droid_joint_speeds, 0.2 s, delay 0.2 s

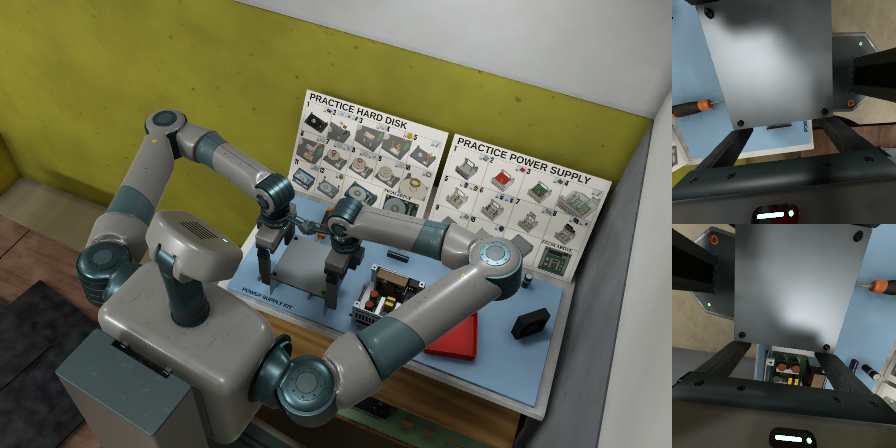R joints 101 30 -102 127 94 -79 -2, 456 -97 121, 0 -1 -100, 99 13 0, 118. L joints 87 28 -86 130 90 -94 19, 432 77 121, 0 0 -100, -99 -13 0, 119. Torso joints 659. Base. Camera -365 -507 1496, 55 29 -78, 51 -86 4

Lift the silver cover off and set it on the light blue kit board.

[-0.10, -0.01, -0.06, -0.02, -0.13, 0.04, 0.01, 0.08, -0.10, 0.00, -0.07, -0.02, -0.14, 0.04, -0.02, 0.07, 0.000, 0.000, 0.000, 0.00]
